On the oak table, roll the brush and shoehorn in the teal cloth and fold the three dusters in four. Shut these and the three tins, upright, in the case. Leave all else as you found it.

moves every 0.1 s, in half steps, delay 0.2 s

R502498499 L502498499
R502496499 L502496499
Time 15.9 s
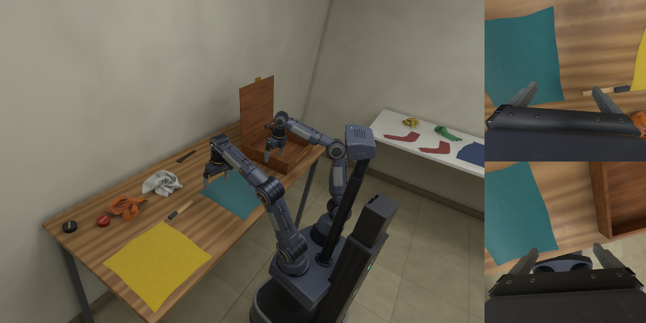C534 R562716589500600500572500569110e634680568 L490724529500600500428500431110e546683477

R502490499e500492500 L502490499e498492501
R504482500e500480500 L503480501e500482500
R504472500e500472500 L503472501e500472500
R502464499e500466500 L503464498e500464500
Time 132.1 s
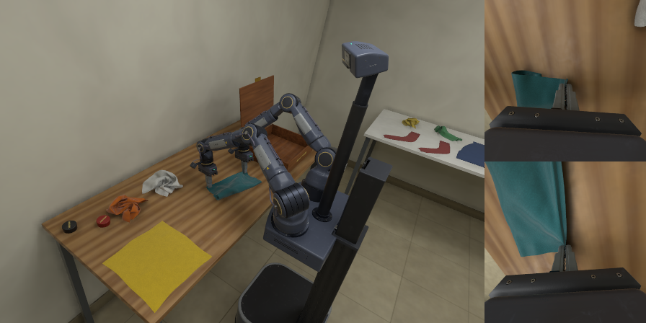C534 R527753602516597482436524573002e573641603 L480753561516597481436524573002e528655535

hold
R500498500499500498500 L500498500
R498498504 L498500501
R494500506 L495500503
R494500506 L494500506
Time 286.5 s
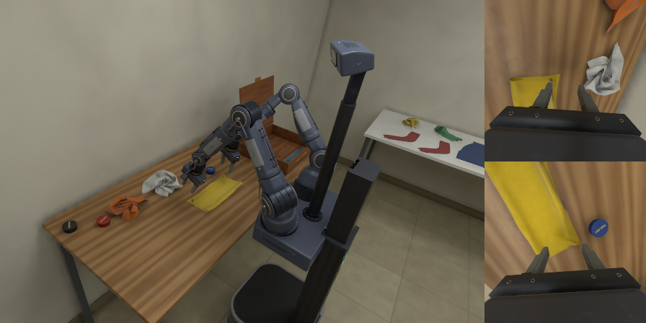C534 R499731578486598510437483576065e565621581 L456731528472594520423466553050e514614493

L513508514495500496500
L519514521493500492500
L524518525493500488494
L526522524493500488500
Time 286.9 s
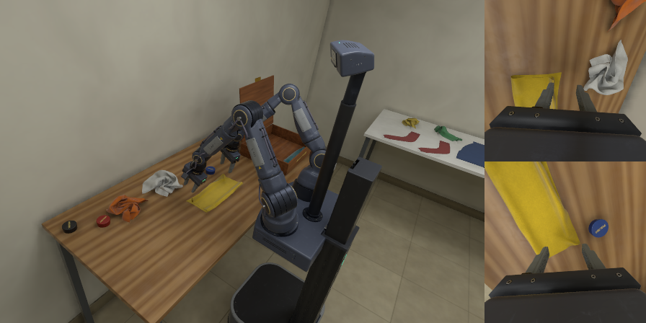C534 R499731578486598510437483576065e565621581 L458733530474595517422469554044e515614496

L525524523491500489500
L521526520491500489500
L520530518492500486500
L517530513493500488500
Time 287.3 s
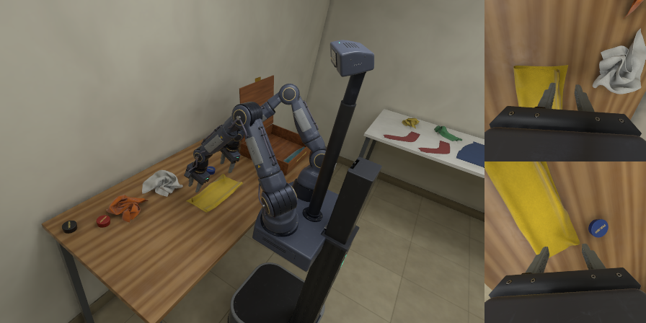C534 R499731578486598510437483576065e565621581 L463738535483598511420480556038e516618504

L516530512491500489500
L512532509492500491500
L511536507494500490500
L510536506495500491500
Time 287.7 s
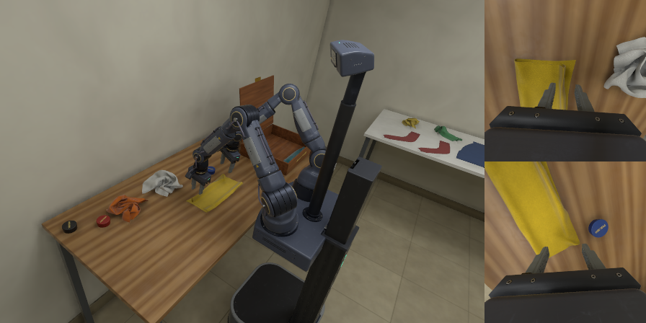C534 R499731578486598510437483576065e565621581 L466746539493600504418491557038e513625512

L509536504495500491500
L505528501496500493500
L503518501
L503508501499500498500
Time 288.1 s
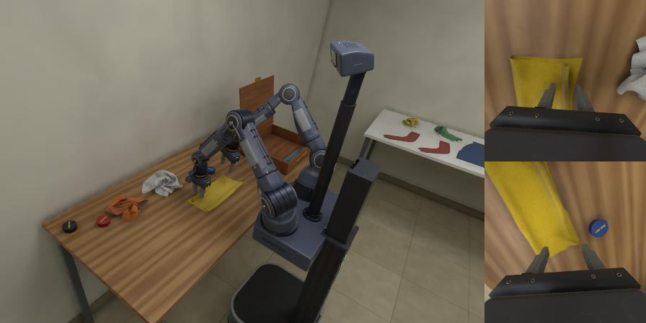C534 R499731578486598510437483576065e565621581 L468752540498600501418498557038e510630515

L502502499
hold
hold
L502498499500500500494
hold
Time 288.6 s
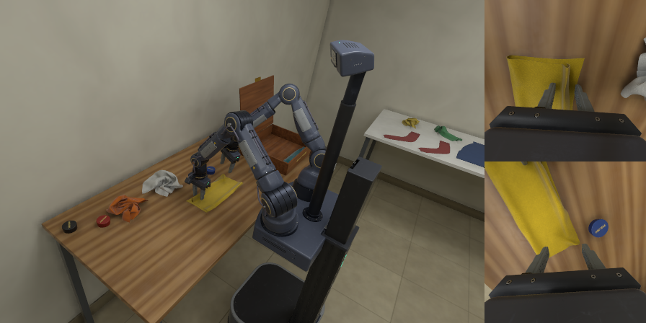C534 R499731578486598510437483576065e565621581 L468754540500600500418500557038e509633516

hold
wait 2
L502498499500500500494
hold
L502498499500500500494
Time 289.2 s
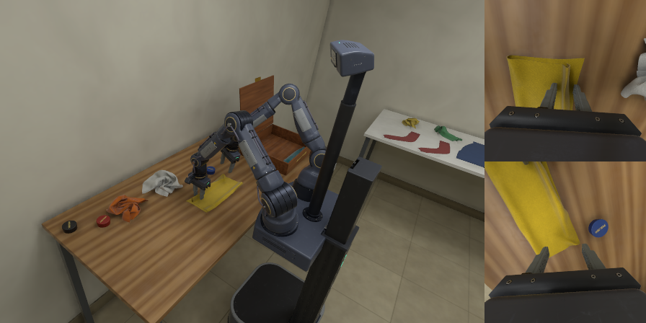C534 R499731578486598510437483576065e565621581 L468754540500600500418500557026e509633516

hold
L502500499500500500494
hold
L502498499500500500495
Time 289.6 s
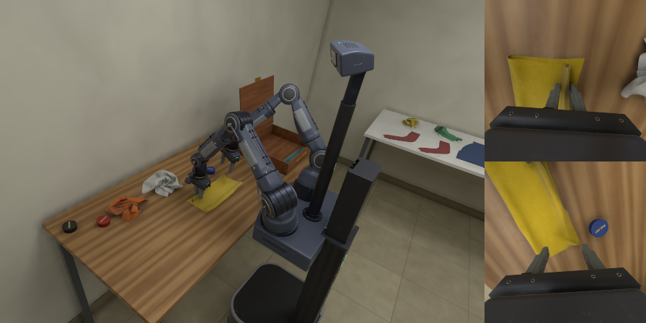C534 R499731578486598510437483576065e565621581 L468754540500600500418500557014e509633516

hold
L502498499501500502497
Le504504507
L502498499500500500497
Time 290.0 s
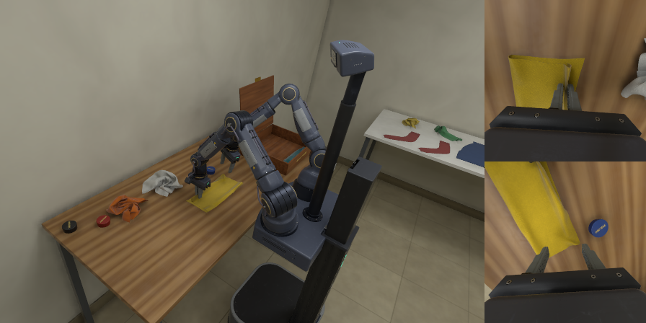C534 R499731578486598510437483576065e565621581 L468754540500600500418500557003e509633516

hold
hold
L500500500500500500504
hold
hold
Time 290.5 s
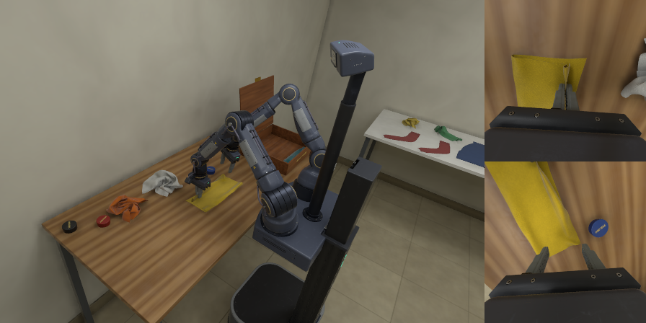C534 R499731578486598510437483576065e565621581 L468754540500600500418500557002e509633516

hold
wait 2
L502488496505502509500
L503478494512502516500
L505474493514500520500
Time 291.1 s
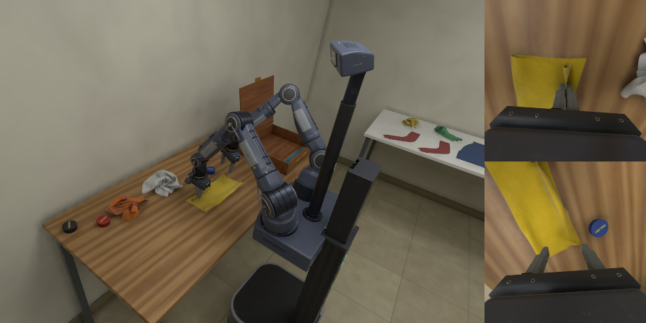C534 R499731578486598510437483576065e565621581 L468754540500600500418500557003e509633517

L505476493514500520500
L503474494512500521500
L504474495514500520500
L504474495514500520500
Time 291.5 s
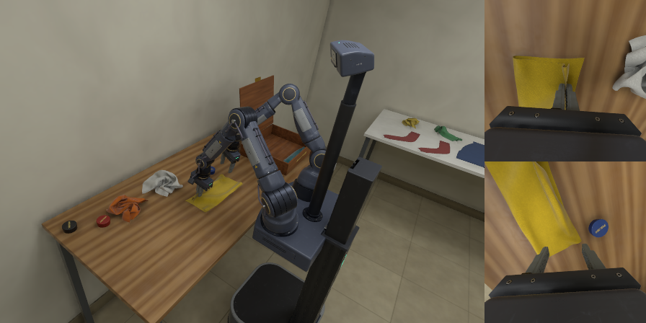C534 R499731578486598510437483576065e565621581 L468750539487599509419484557003e513626512

L503476494513500518514
L502484496507500512500
hold
hold
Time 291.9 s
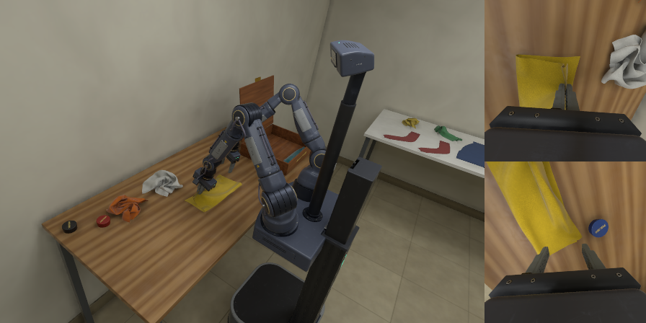C534 R499731578486598510437483576065e565621581 L469744538473594519423467554003e516620506

L502498499500500500517
hold
hold
L502498499
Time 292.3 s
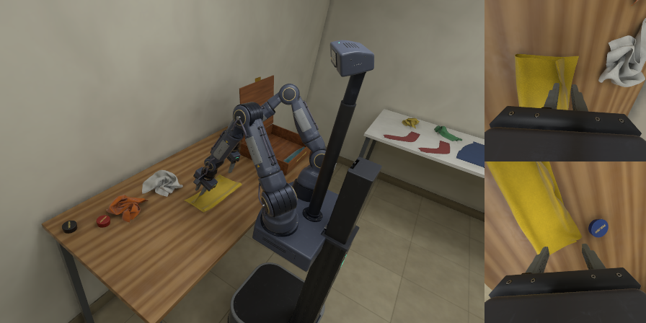C534 R499731578486598510437483576065e565621581 L469744538472594519423466554031e516620506

L502498499500500500516
hold
L502496499
hold
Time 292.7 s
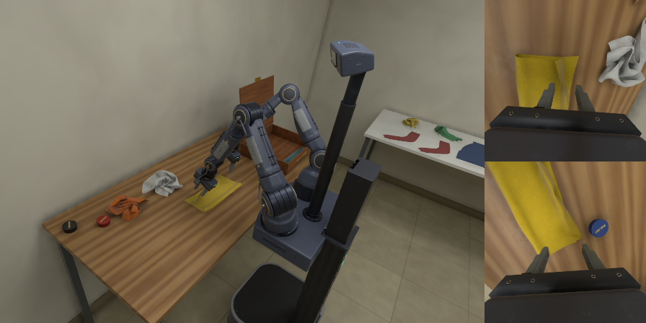C534 R499731578486598510437483576065e565621581 L469744538472594519423466554048e516619506

L499496498
L490480494
L481462490
L478452490
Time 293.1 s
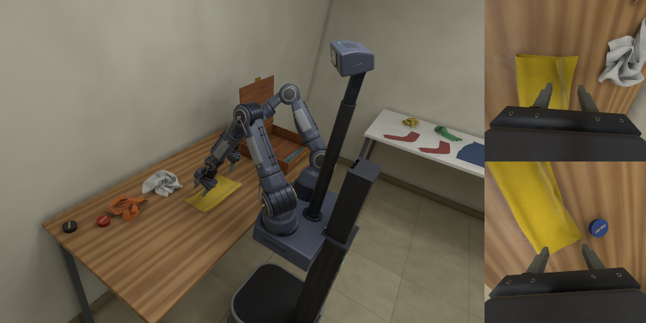C534 R499731578486598510437483576065e565621581 L469744538472594519423466554050e517619506

L478452490
L486470492
hold
hold
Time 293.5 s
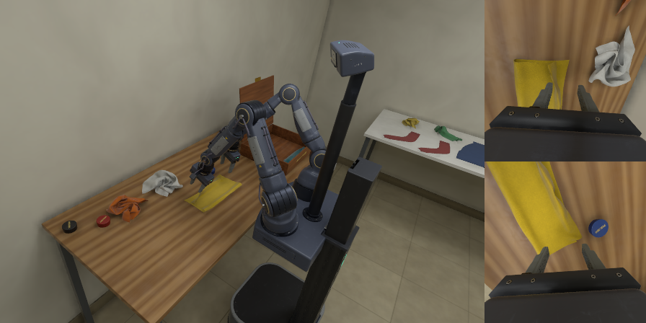C534 R499731578486598510437483576065e565621581 L464735536472594520423465554050e519615501

hold
R498500492498510501500 L485488486498500497500
R496502486496522500500 L469478474496500493500
R494504482496526500500 L463476468496500493500
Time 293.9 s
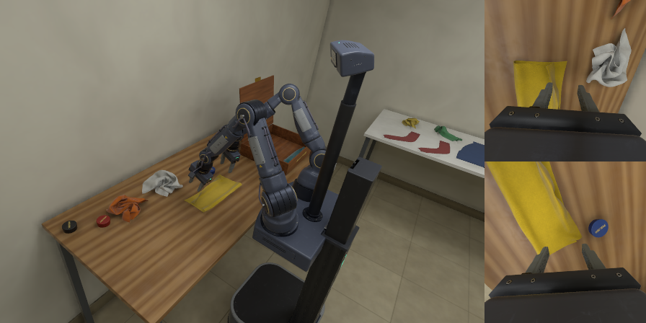C534 R499731578486598510437483576065e565621581 L463734535472594519423466554050e519615500

R494504482497526499500 L463476468496500493500e485500486
R493504481495526499500 L463476468495500491500
R494504482495526499500 L464476470495498491500
R495504484495526499500 L464476470493498492500
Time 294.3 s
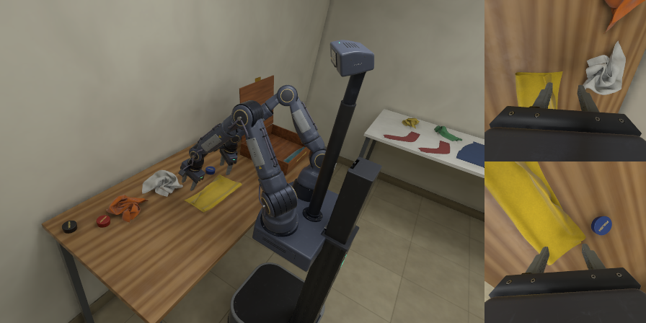C534 R497733574488599509455486588065e561622577 L454728528478596516421473555050e515614495

R496504481497524499500 L465476472494500494500
R496504481497524499500 L475484480
R494502482496526500500 L482492489499500498500
R495504484495526499500 L486496496
